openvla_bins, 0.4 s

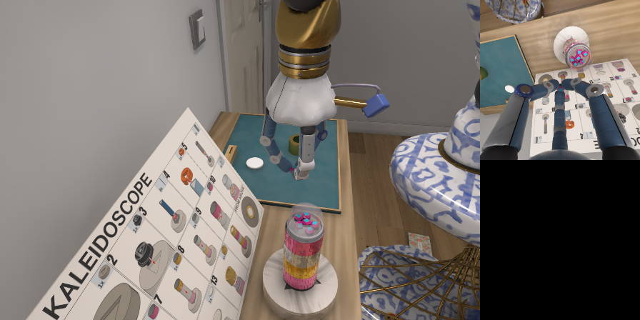R 84 9 461, 5 79 61, -81 39 -44, 8, tips 0 -10 146, 10 6 146, -12 7 146. Base. Camera 1364, -5 -79 -61

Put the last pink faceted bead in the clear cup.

121 155 122 128 128 128 0 128 128 128 129 127 128 128 129 128 128 128 128
